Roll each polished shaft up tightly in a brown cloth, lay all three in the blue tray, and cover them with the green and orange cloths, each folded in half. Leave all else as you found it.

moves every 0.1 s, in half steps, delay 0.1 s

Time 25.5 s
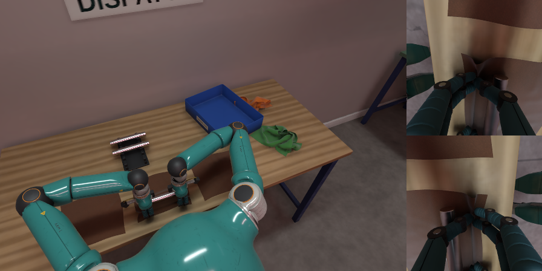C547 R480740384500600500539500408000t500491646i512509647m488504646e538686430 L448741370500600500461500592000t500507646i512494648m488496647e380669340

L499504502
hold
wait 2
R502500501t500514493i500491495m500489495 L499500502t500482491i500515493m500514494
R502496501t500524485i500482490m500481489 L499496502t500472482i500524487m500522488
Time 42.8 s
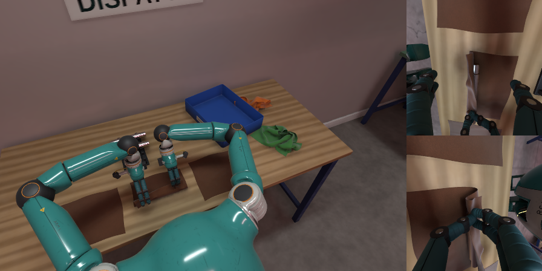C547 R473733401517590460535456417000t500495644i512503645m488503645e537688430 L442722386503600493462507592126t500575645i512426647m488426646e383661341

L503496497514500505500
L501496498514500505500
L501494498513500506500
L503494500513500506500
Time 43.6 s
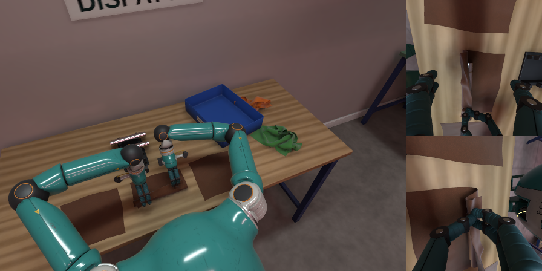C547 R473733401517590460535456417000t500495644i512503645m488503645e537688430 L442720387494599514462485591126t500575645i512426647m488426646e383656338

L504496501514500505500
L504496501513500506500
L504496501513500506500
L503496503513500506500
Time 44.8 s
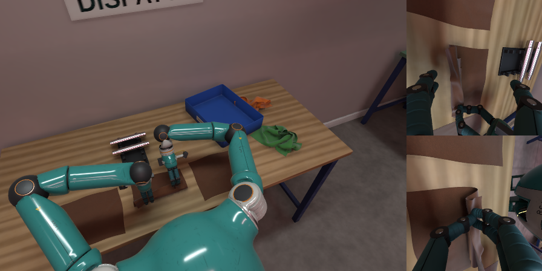C547 R473733401517590460535456417000t500495644i512503645m488503645e537688430 L445718388483589543466454582126t500575645i512426647m488426646e385652339

L507508495510500506500
L508510494512500505500
L508510494512500505500
L507512495512498505500
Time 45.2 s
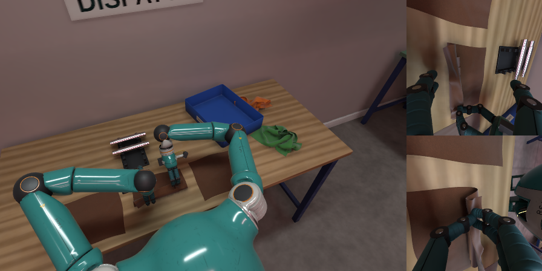C547 R473733401517590460535456417000t500495644i512503645m488503645e537688430 L446720387479584550468446577126t500575645i512426647m488426646e388652341

L507512495509500505500
L505514497509500505500
L504514498510500504500
L503512500509500502500
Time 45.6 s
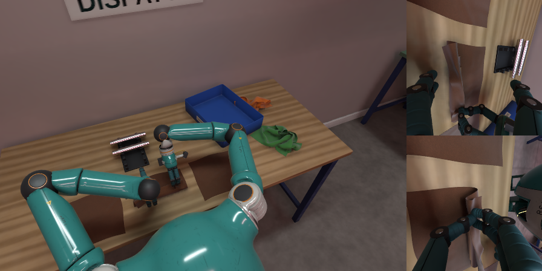C547 R473733401517590460535456417000t500495644i512503645m488503645e537688430 L448723387476579556469439573126t500575645i512426647m488426646e390654345

L503512500506500502500
L502516501
L497518503502500501500
L496518505502500501500
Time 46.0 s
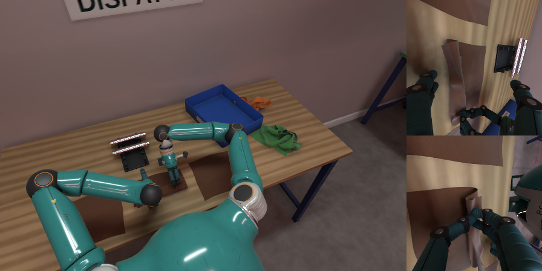C547 R473733401517590460535456417000t500495644i512503645m488503645e537688430 L448725387476577558470437571126t500575645i512426647m488426646e391656346

L499512504
hold
hold
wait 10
L499502504
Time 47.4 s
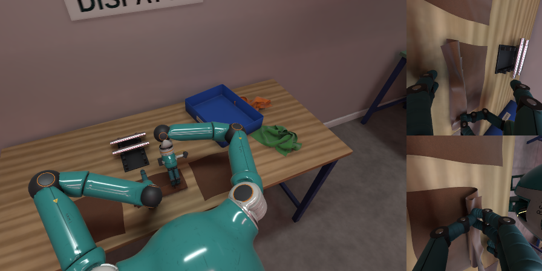C547 R473733401517590460535456417000t500495644i512503645m488503645e537688430 L448727388475577559470436571126t500575645i512426647m488426646e391658347

L499504510
L499504513
L498502514
L497500516e501494498
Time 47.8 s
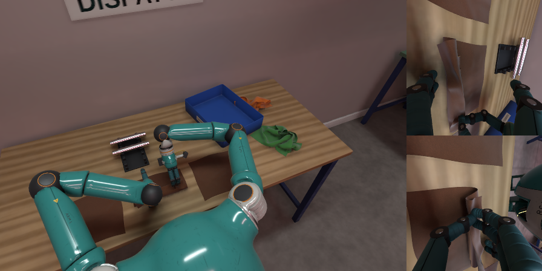C547 R473733401517590460535456417000t500495644i512503645m488503645e537688430 L447728390475577559470436571126t500575645i512426647m488426646e391659347

L494498516
L494496513
L495496512497500497500
L498494509494500498500
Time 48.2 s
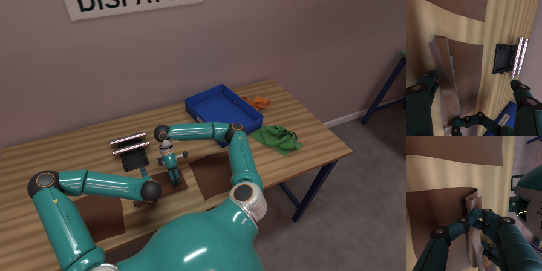C547 R473733401517590460535456417000t500495644i512503645m488503645e537688430 L446727393476578558470437572126t500575645i512426647m488426646e390658346

L496494507493500496500
L498494506491500495500
L498496506491500495500
L498498506490500496500
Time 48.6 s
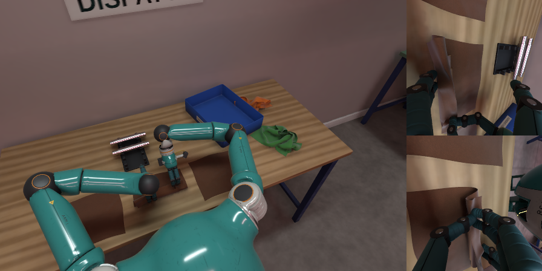C547 R473733401517590460535456417000t500495644i512503645m488503645e537688430 L446726395478582553468442575126t500575645i512426647m488426646e389657345

L498500506490500496500
L496500507490500496500
L496500507491500495500
L498500509491500495500
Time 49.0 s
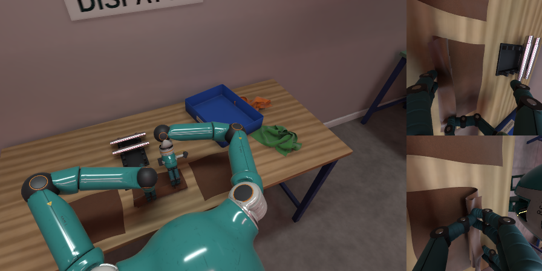C547 R473733401517590460535456417000t500495644i512503645m488503645e537688430 L445726396481586547466449579126t500575645i512426647m488426646e388657344

L498500509488500495500
L498502509488500495500
L496502507490500496500
L496502507490500496500
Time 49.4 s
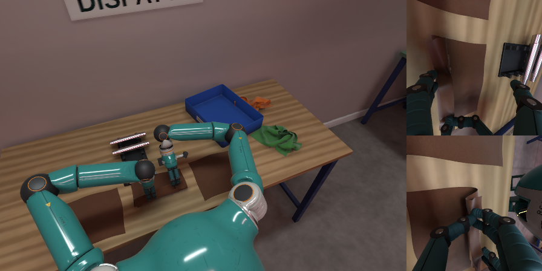C547 R473733401517590460535456417000t500495644i512503645m488503645e537688430 L444727397483590540465457583126t500575645i512426647m488426646e387658344

L496502507488500495500
L498502509488500495500
L498502509491500495500e498498499
L498504506491500495500
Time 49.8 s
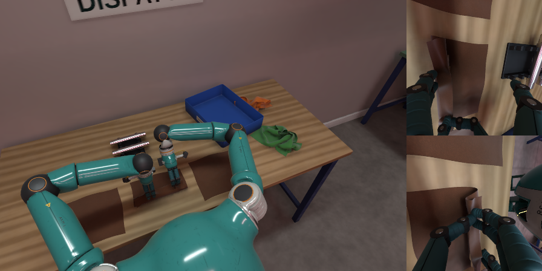C547 R473733401517590460535456417000t500495644i512503645m488503645e537688430 L444727399487594532463465586126t500575645i512426647m488426646e387658344

L496504507488500495500
L496506507488500495500
L496506507490500496500
L498504506490500496500
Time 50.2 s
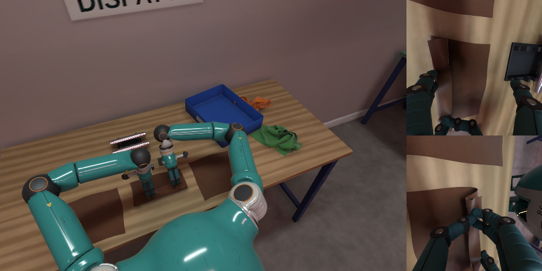C547 R473733401517590460535456417000t500495644i512503645m488503645e537688430 L443729400490596525462473589126t500575645i512426647m488426646e388660344

L499504507488500495500
L498506506491500495500
L498506506491500495500
L498504506490500496500
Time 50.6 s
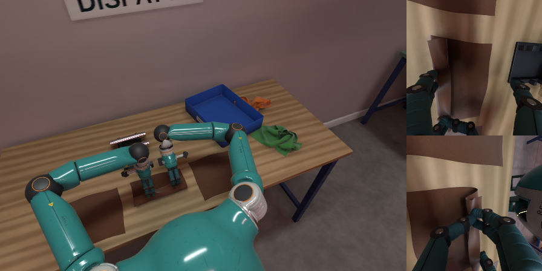C547 R473733401517590460535456417000t500495644i512503645m488503645e537688430 L443730402493598517462482590126t500575645i512426647m488426646e388662345

L498504506490500496500
L498506506493500496500
L498506506493500496500
L498504506493500496500
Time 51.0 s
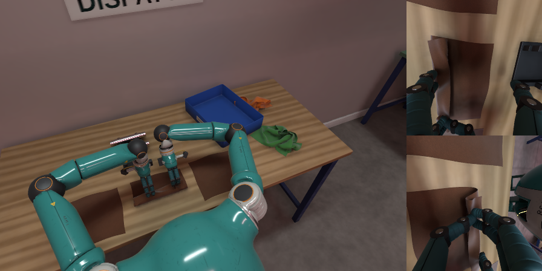C547 R473733401517590460535456417000t500495644i512503645m488503645e537688430 L442731403496599510461489591126t500575645i512426647m488426646e389663347

L499504504493500496500
L499506504491500498500
L499506504491500498500
L497504503494500498500
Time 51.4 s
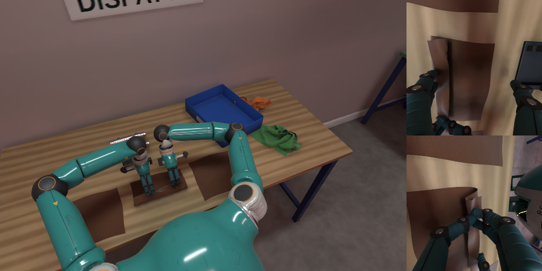C547 R473733401517590460535456417000t500495644i512503645m488503645e537688430 L442732404498600504461495592126t500575645i512426647m488426646e390665348

L497504503494500498500
L499504504494500498500
hold
L499502502498500499500
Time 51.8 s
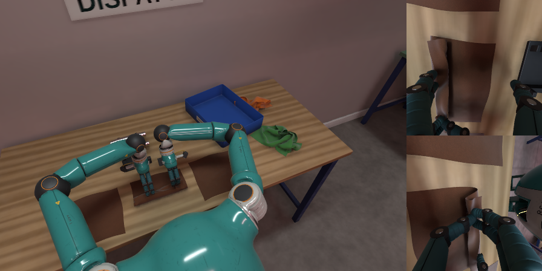C547 R473733401517590460535456417000t500495644i512503645m488503645e537688430 L442733404500600501461499592126t500575645i512426647m488426646e391666349

L500500500498500499500
L500500500
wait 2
L500502500
hold
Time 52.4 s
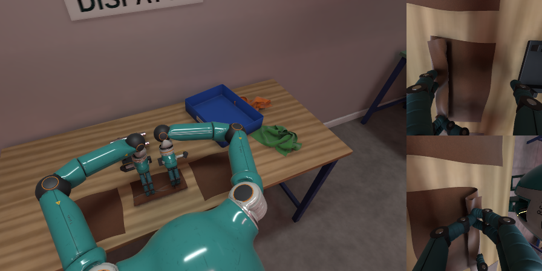C547 R473733401517590460535456417000t500495644i512503645m488503645e537688430 L442733404500600500461500592126t500575645i512426647m488426646e391667349

L500504500
hold
hold
hold
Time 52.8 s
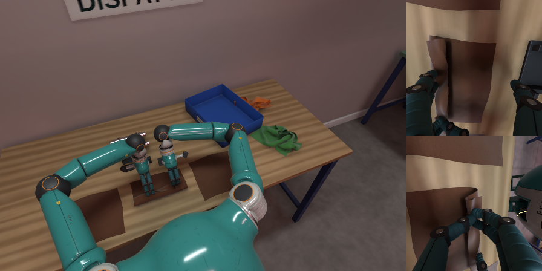C547 R473733401517590460535456417000t500495644i512503645m488503645e537688430 L442733404500600500461500592126t500575645i512426647m488426646e391667349

hold
Rt500523486i500485492m500483491
R500498500503500500500t500489505i500517506m500516506
R500494500504500501500t500444506i500548507m500551507
R500492500506500502500t500435503i500562504m500566502
R500490500506500502500t500444497i500556497m500555497
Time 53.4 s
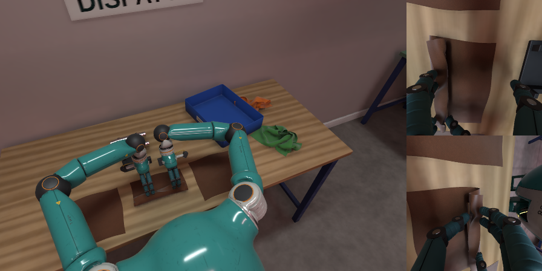C547 R473732401516591462536458416045t500468652i512529652m488530653e537687430 L442733404500600500461500592126t500575645i512426647m488426646e391667349

R501488498507500504500t500471493i500534493m500532493
R501486498507500504500e507480501
R500484500507500504500t500495498
R500482500509500502500i500502499
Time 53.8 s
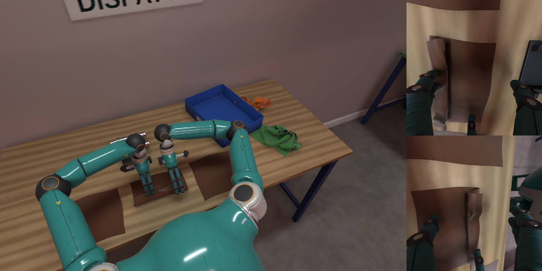C547 R473729401514594468537465414126t500425646i512574647m488573647e538683430 L442733404500600500461500592126t500575645i512426647m488426646e391667349

R501484498510500504500
R500486500509500505500
R500488500509500505500
R500488500512500505500
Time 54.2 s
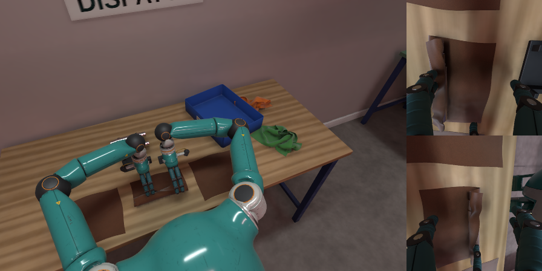C547 R473726401511596474537472412126t500424645i512574646m488574647e539681430 L442733404500600500461500592126t500575645i512426647m488426646e391667349

R500488497512500505500
R498490499510500504500
R500492500510500504500
R502492501510500504500
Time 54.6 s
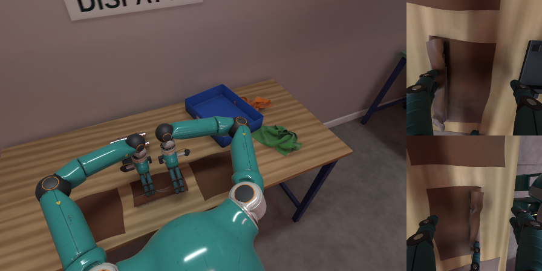C547 R473723401507598483538481410126t500424645i512574646m488574647e540678430 L442733404500600500461500592126t500575645i512426647m488426646e391667349

R500492500512500505500
R500492500510500504500
R500494500509500505500
R500496500509500505500
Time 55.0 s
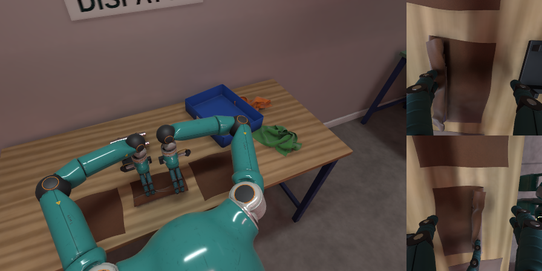C547 R473722401504599490539490408126t500424645i512574646m488574647e540677430 L442733404500600500461500592126t500575645i512426647m488426646e391667349

R500496500509500502500
R499496502509500502500
R500498500507500504500
R500500500506500502500
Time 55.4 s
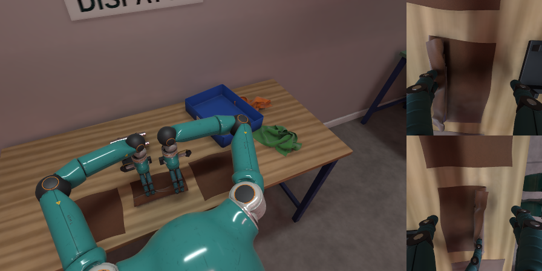C547 R473721401501600497539496408126t500424645i512574646m488574647e540675430 L442733404500600500461500592126t500575645i512426647m488426646e391667349

R502500501506500502500
R500500500
R500498500502500501500
hold
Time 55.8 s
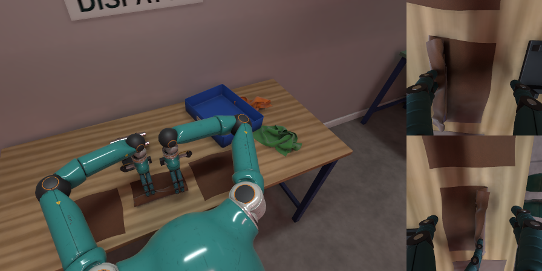C547 R473721401500600499539499408126t500424645i512574646m488574647e541675430 L442733404500600500461500592126t500575645i512426647m488426646e391667349

hold
hold
R500502500503500500500
R498502499506500502500
R497502497506500502500
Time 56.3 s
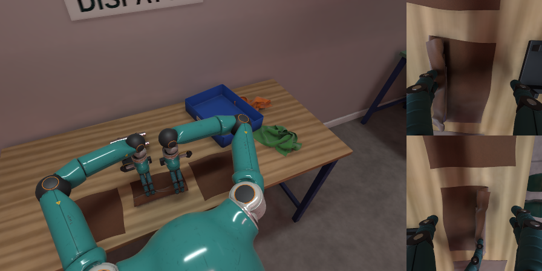C547 R473721401499600502539502408126t500424645i512574646m488574647e540675430 L442733404500600500461500592126t500575645i512426647m488426646e391667349

R498500499506500502500
R498502499506498502500
R498502499506500502500
R497502497506500502500
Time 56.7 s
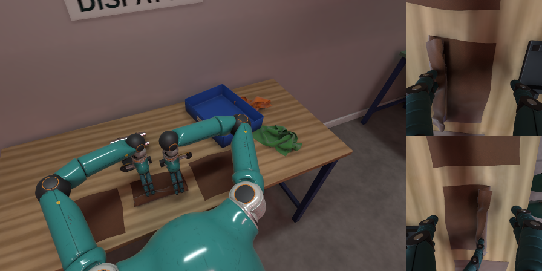C547 R472721401498600506539506408126t500424645i512574646m488574647e540675430 L442733404500600500461500592126t500575645i512426647m488426646e391667349

R497502497507500504500
R497504497507500504500
R498504499507500504500
R498504499510500504500
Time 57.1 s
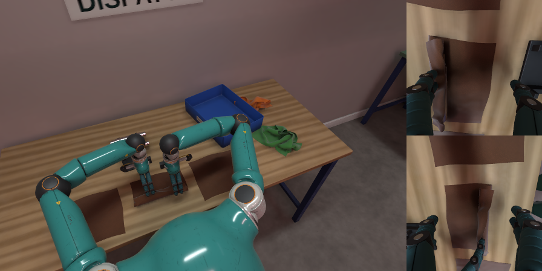C547 R471722401495599512539513409126t500424645i512574646m488574647e539675430 L442733404500600500461500592126t500575645i512426647m488426646e391667349

R498504499510500504500
R497504497507500504500
R498506499507500504500
R498506499510500504500
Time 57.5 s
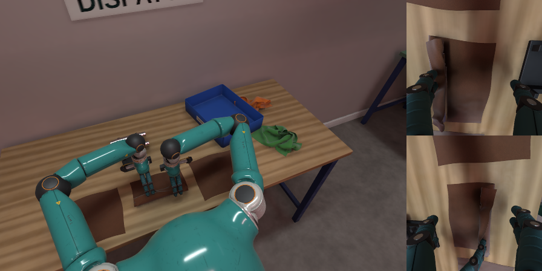C547 R471723401492598518538520410126t500424645i512574646m488574647e538675430 L442733404500600500461500592126t500575645i512426647m488426646e391667349

R500506497510500504500
R500506497510500504500
R498508499509500505500
R498510499509500505500
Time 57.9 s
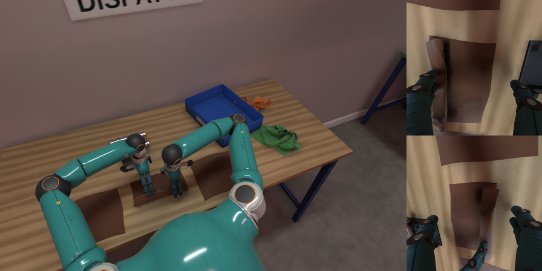C547 R471724400490596525537527411126t500424645i512574646m488574647e537675430 L442733404500600500461500592126t500575645i512426647m488426646e391667349

R498512499510500504500
R498512499512500505500
R498512499512500505500
R498512499510500504500
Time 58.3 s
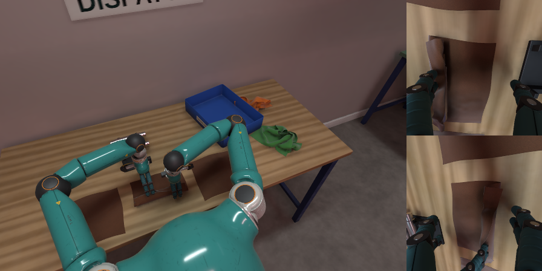C547 R470727400486594533536535414126t500424645i512574646m488574647e535676430 L442733404500600500461500592126t500575645i512426647m488426646e391667349

R498512499510498504500
R500510500510500504500
R499508502509500505500e494498500
R498506506509500505500
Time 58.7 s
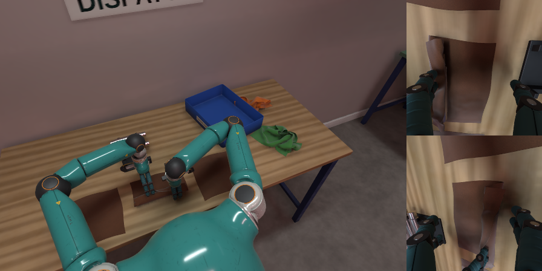C547 R470729401483590540535544417126t500424645i512574646m488574647e533677430 L442733404500600500461500592126t500575645i512426647m488426646e391667349

R498506509507500504500
R495504509504500501500
R495504509504500501500
R496500510
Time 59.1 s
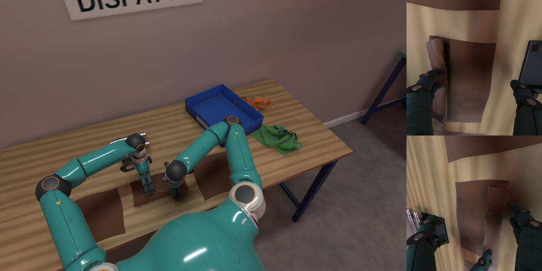C547 R469730402482588544534547419126t500424645i512574646m488574647e532678430 L442733404500600500461500592126t500575645i512426647m488426646e391667349

R496496510502500501500
R496494510502500501500
R496494507
R497494503502500501500
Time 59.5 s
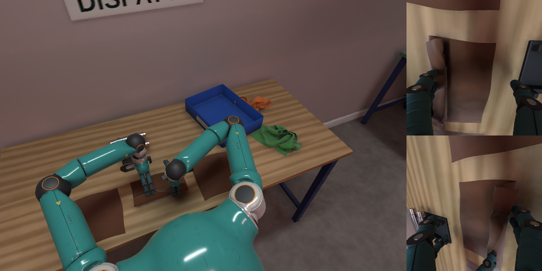C547 R468729405481587545534549420126t500424645i512574646m488574647e533677430 L442733404500600500461500592126t500575645i512426647m488426646e391667349

R499492502
R500488503
R499488504
R499490504
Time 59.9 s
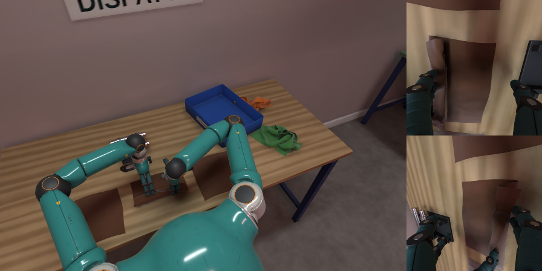C547 R468727405480587546534550420126t500424645i512574646m488574647e533676430 L442733404500600500461500592126t500575645i512426647m488426646e391667349

R499492504
R498492506
R496492505
R496494507
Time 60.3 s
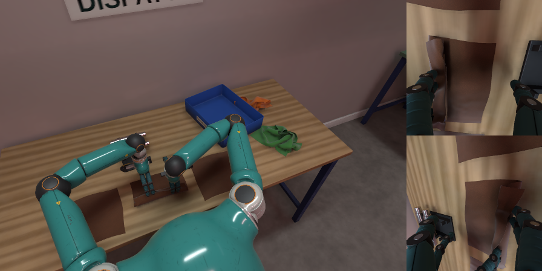C547 R468725406480587545534550420126t500424645i512574646m488574647e534675430 L442733404500600500461500592126t500575645i512426647m488426646e391667349

R496496507
R496496507498500499500
R496496507
R498496509498500499500
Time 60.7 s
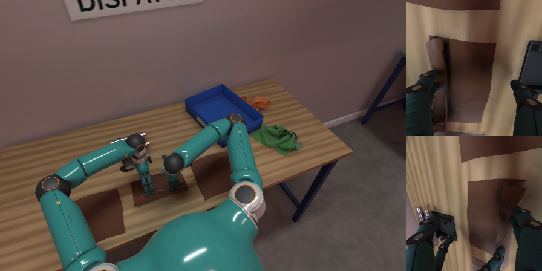C547 R467724408481587545534549420126t500424645i512574646m488574647e535674430 L442733404500600500461500592126t500575645i512426647m488426646e391667349

R499498507498500499500
R498500506498500499500
R496500507496500499500
R496500507496500499500
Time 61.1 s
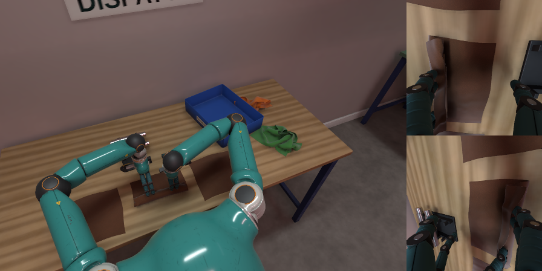C547 R466724409482588544534547419126t500424645i512574646m488574647e535674430 L442733404500600500461500592126t500575645i512426647m488426646e391667349

R498500506
R498502506498500499500
R498502506496500499500
R499502504496500499500
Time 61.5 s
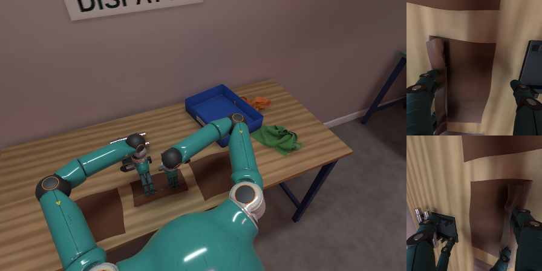C547 R466724411483590541535545418126t500424645i512574646m488574647e537674430 L442733404500600500461500592126t500575645i512426647m488426646e391667349

R499500504
hold
R499500502
hold
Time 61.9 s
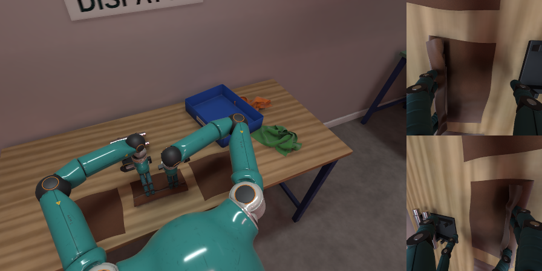C547 R465724411483590540535544417126t500424645i512574646m488574647e537674430 L442733404500600500461500592126t500575645i512426647m488426646e391667349

hold
hold
hold
hold
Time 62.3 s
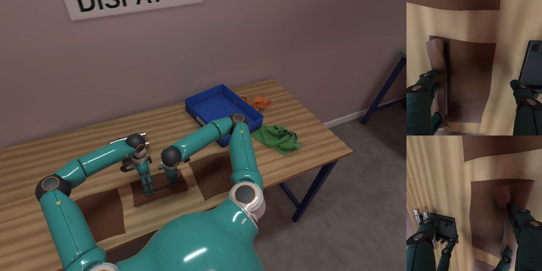C547 R465724411483590540535544417126t500424645i512574646m488574647e537674430 L442733404500600500461500592126t500575645i512426647m488426646e391667349

hold
hold
hold
hold
